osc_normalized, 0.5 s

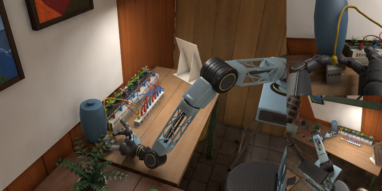R 818 534 880, 98 -19 0, -19 -98 2, 19, tips 0 -22 157, 30 99 174, 0 20 160, -30 100 174. Base. Camera 168 1403 1750, 40 -76 -51, -90 -44 -3

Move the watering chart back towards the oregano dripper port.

[0.017, -0.005, 0.040, 0.000, 0.000, 0.000, 0.69, 0.000, 0.010, -0.002, 0.000, 0.096, -0.066, 0.000, -0.007, 0.005, 0.000, 0.095, -0.070, 0.000, 0.000, 0.000]
